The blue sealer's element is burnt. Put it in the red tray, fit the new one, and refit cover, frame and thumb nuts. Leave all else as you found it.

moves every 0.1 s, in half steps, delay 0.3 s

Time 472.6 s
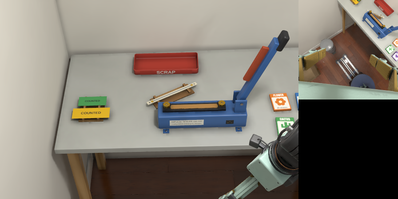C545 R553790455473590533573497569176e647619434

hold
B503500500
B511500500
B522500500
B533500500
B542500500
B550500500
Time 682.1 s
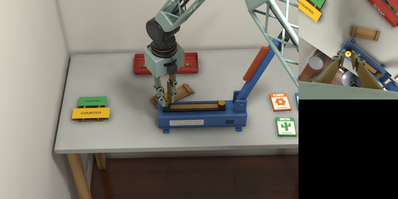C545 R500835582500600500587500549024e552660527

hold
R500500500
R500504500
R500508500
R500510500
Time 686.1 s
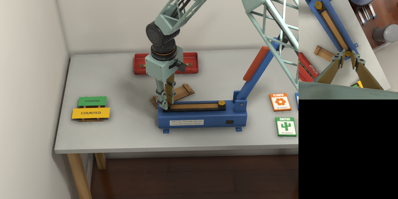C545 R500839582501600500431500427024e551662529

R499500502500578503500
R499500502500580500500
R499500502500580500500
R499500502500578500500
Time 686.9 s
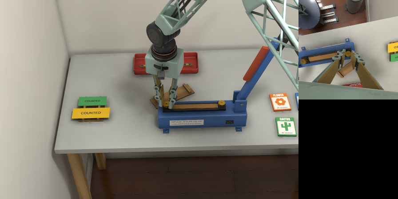C545 R500839582500600500408500540024e551662529

R500500500500578503500
R500500500502578501500
R499500502501580498500
R500500500500580500500
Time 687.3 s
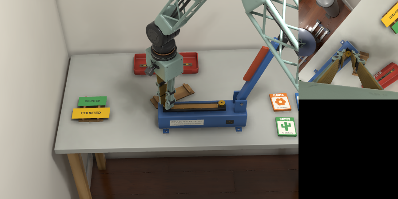C545 R500839582500600500449500586024e551662529

R500500500499578502500
R500500500499578502500
R500500500501572498510
R500500500500544500508
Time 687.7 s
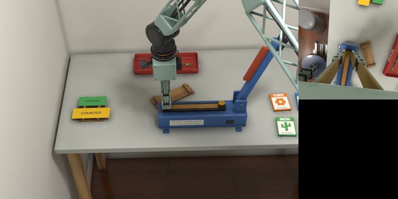C545 R500839582500600500507500600024e551662529

hold
R500500500500500500500
R498500499500490500500
R500500500500462500500
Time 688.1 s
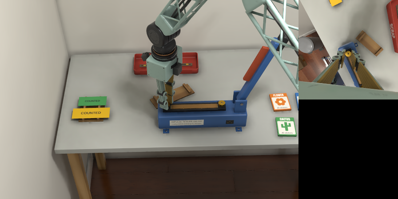C545 R500839582500600500554500584025e551662529

R500500500500434500500
R500500500500422500500
R500500500500420500500
R500500500500420500500
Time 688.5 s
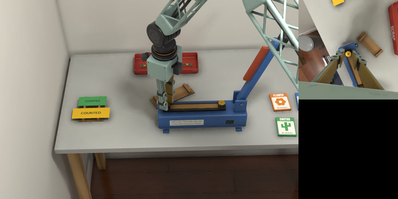C545 R500839582500600500543500590033e551662529

R500500500500420500500
R500500500500420500500
R500500500500422500500
R500500500500422500500
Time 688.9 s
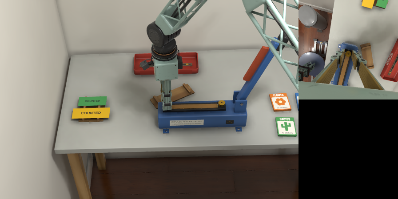C545 R500839582500600500483500599032e551662529

R500500500500420500500
R500500500500420500500
R500500500500422500500
R500500500500422500500
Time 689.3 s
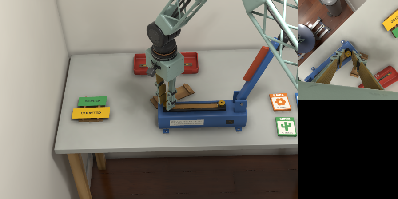C545 R500839582500600500430500571032e551662529

R500500500500420500500
R500500500500420500500
R500500500500422500500
R500500500500422500500
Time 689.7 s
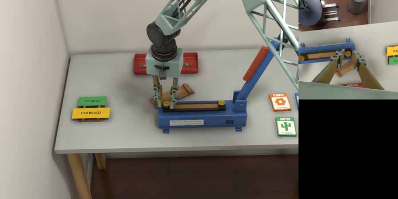C545 R500839582500600500402500518032e551662529

R500500500500422500500
R500500500500420500500
R500500500500420500500
R500500500500422500500
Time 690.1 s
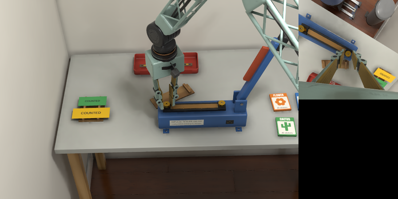C545 R500839582500600500409500458032e551662529

R500500500502422501500
R500500500502420501500
R500498500500420500500
R500500500500422500500
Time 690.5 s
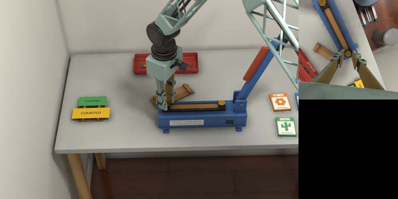C545 R500839582500600500450500413032e551662529

R500500500500422500500
R500500500501420498500
R500500500501420498500
R500500500500422500500
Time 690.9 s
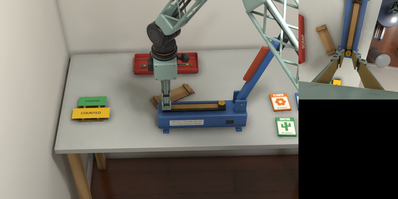C545 R500839582499600500509500400032e551662529

R500500500500422500500
R500502500500420500500
R500500500500422500500
R502500501500422500500
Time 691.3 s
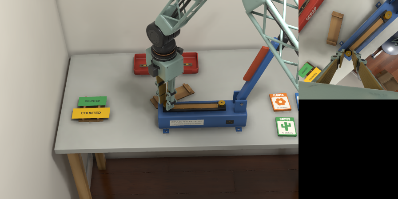C545 R500839582500600500565500424032e551662529

R500500500500420500500
R500500500500420500500
R500500500500422500500
R500500500500422500500
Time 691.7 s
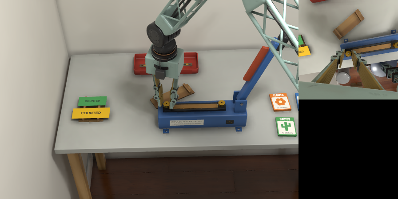C545 R500839582500600500597500475032e551662529

R500500500500434500489
R500500500500464500500
hold
hold
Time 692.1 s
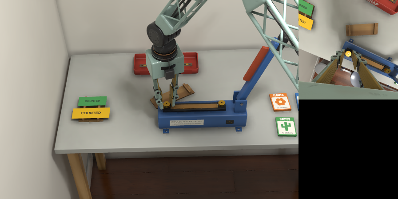C545 R500839582500600500594500535032e551662529

hold
hold
R500500500500534500500
R500500500500568500500
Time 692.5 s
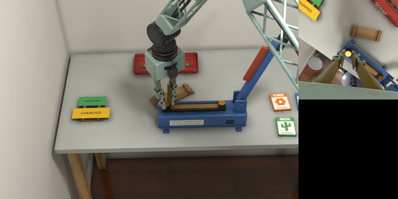C545 R500839582500600500587500550024e551662529

R500500500500580500500
R500500500500580500500
R500500500500580500500
R500500500500578500500
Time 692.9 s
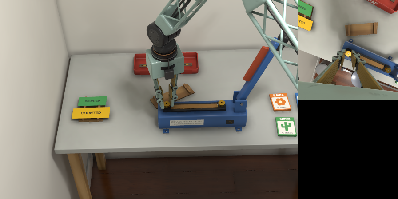C545 R500839582500600500598500518024e551662529

R500500500500578500500
R500500500500580500500
R499500502500580500500
R499500502500578500500
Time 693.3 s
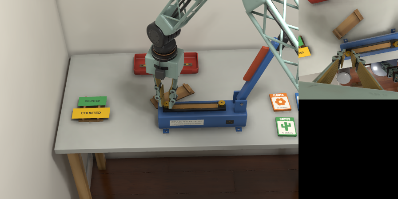C545 R500839582500600500591500459024e551662529

R500500500500578500500
R500500500500580500500
R500500500500580500500
R499500502500580500500
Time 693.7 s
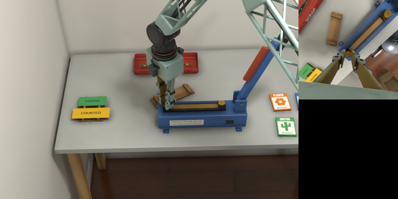C545 R500839582500600500551500414024e551662529

R499500502500580500500
R499500502500578500500
R500500500502578501500
R500500500502580501500
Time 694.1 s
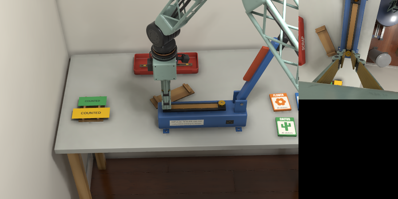C545 R500839582500600500491500400024e551662529

R499500502500580500500
R499500502498578499500
R499500502500578500500
R500500500502580501500
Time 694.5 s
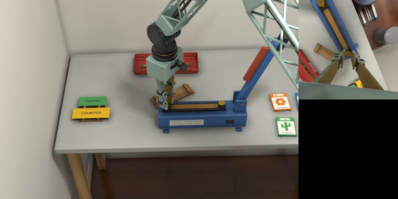C545 R500839582500600501435500424024e551662529

R500500500502580501500
R500500500500578500500
R500500500499578502500
R500500500499580502500
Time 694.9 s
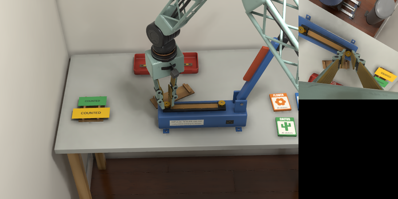C545 R500839582500600500406500467024e551662529

R500500500500580500500
R500500500503580500500
R500500500500580500500
R499500502499578502500
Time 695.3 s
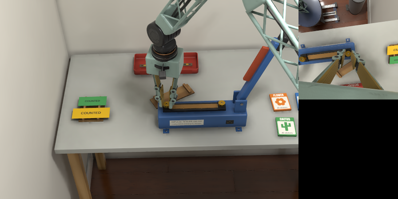C545 R500839582500600499406500535024e551662529

R499500502499578502500
R500500500503580500500
R500500500500580500500
R500500500499580502500
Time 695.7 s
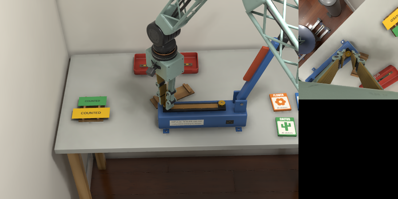C545 R500839582500600499443500582024e551662529

R499500502499580502500
R500500500500580500500
R500500500500578500500
R500500500500568500510
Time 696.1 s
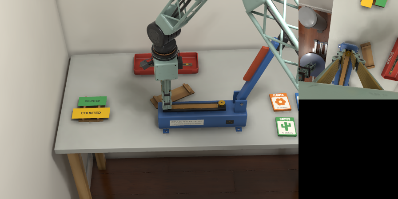C545 R500839582500600500501500600024e551662529

R499500502500538500508
R500500500500512500500
hold
R498500499500488500500
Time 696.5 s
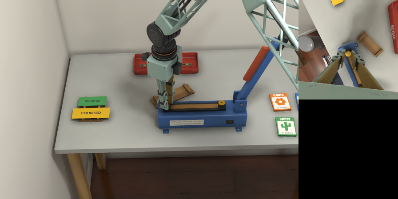C545 R500839582500600500552500585030e551662529

R498500499500458500500
R500500500500432500500
R502500501500422500500
R500500500500420500500
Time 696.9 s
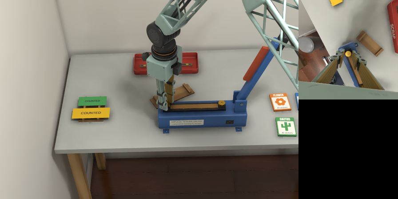C545 R500839582500600500547500588033e551662529

R500500500500420500500
R500500500500420500500
R500500500500420500500
R500500500500422500500
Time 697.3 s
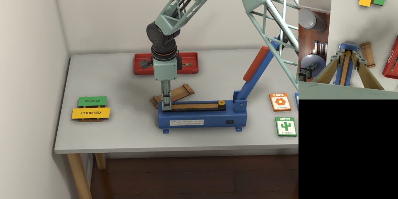C545 R500839582500600500490500599033e551662529

R500500500500422500500
R500500500500420500500
R500500500500420500500
R500500500500422500500
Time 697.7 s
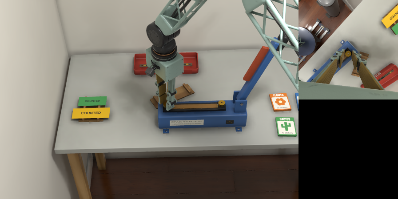C545 R500839582500600500434500575033e551662529

R500500500500422500500
R500500500500420500500
R500500500500420500500
R500500500500422500500
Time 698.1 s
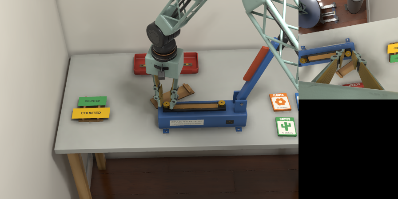C545 R500839582500600500403500524033e551662529

R500500500500422500500
R500500500500420500500
R500500500500420500500
R500500500500422500500
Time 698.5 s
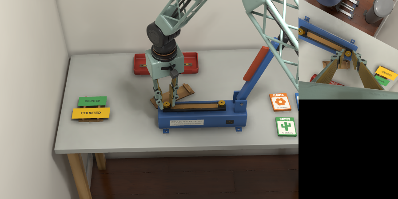C545 R500839582500600500407500464033e551662529

R500500500500422500500
R500500500500420500500
R500500500500420500500
R500500500500422500500
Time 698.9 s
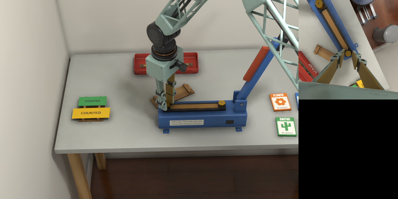C545 R500839582500600500445500417033e551662529

R500500500500422500500
R500500500500422500500
R500500500500420500500
R500500500500420500500
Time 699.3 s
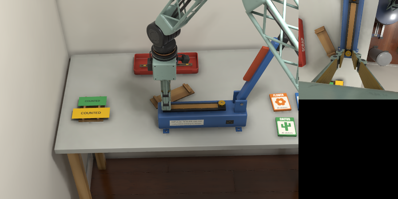C545 R500839582500600500503500400033e551662529

R500500500500422500500
R500500500502422501500
R500500500502420501500
R500500500500420500500
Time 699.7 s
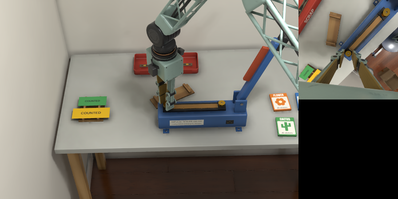C545 R500839582500600500560500420033e551662529

R500500500500422500500
R500500500500422500500
R500500500500422500500
R500500500500420500500
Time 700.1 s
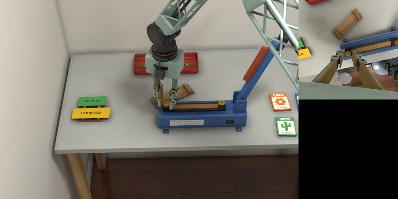C545 R500839582500600500593500462033e551662529

R500500500500420500500
R500500500500436500500
R499502502500468500500
R500500500
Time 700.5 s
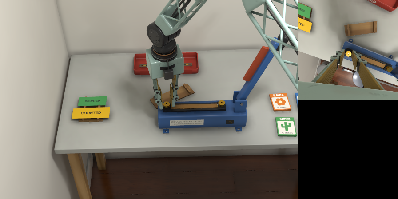C545 R500839582500600500596500530033e551662529

hold
R500500500500502500489
hold
hold
hold
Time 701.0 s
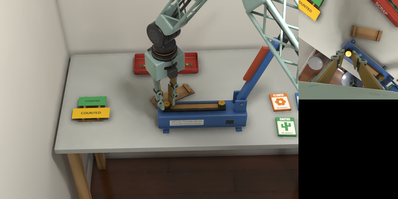C545 R500839582500600500587500550033e551662529

hold
hold
R500498500500534500500
R500498500500568500500
R500498500500578500500
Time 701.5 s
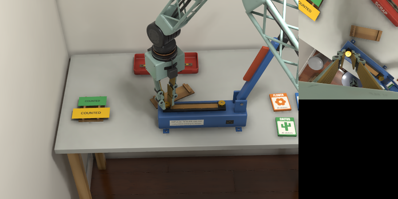C545 R500839582500600500587500549024e551662529

R498498499500578500500
R498498499500580500500
R500498500500580500500
R500498500500580500500
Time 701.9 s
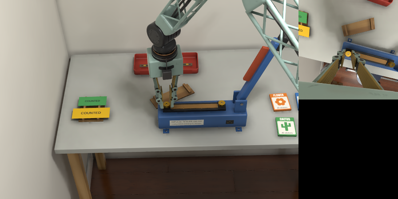C545 R500839582500600500600500503024e551662529

R500498500500578500500
R498498499500578500500
R498498499500580500500
R500498500500580500500
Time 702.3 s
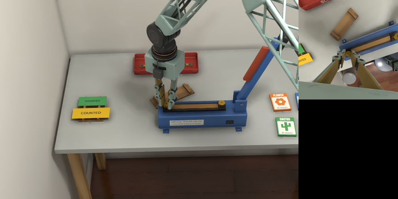C545 R500839582500600500583500445024e551662529

R499498502499578502500
R499498502499578502500
R499498502500580500500
R498498499501580498500
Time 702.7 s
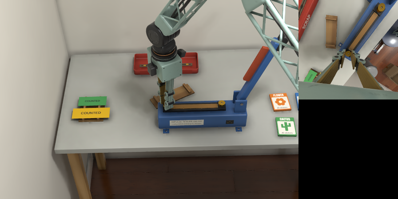C545 R500839582500600500537500407024e550662529

R498500499502580501500
R500500500500580503500
R499500502499578502500
R499500502498578499500
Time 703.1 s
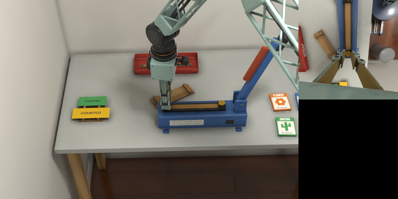C545 R500839582501600500476500403024e550662529

R499500502500580500500
R500500500502580501500
R500500500502578501500
R499500502500578500500
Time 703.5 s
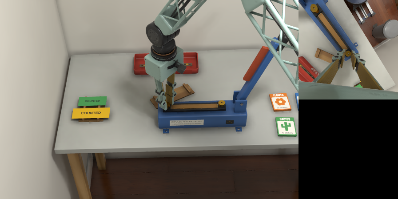C545 R500839582501600500425500434024e550663529

R499500502500580500500
R499500502500580500500
R500500500502578501500
R500500500502578501500
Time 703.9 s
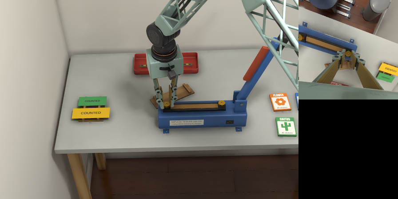C545 R500839582500600500401500489024e551662529

R500500500500580500500
R499500502499580502500
R499500502499580502500
R500500500500580500500
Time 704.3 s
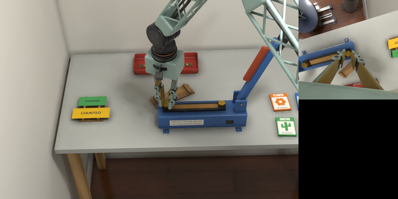C545 R500839582500600501413500549024e550662529

R500500500500578500500
R500500500500578500500
R500500500502580501500
R500500500500580500500
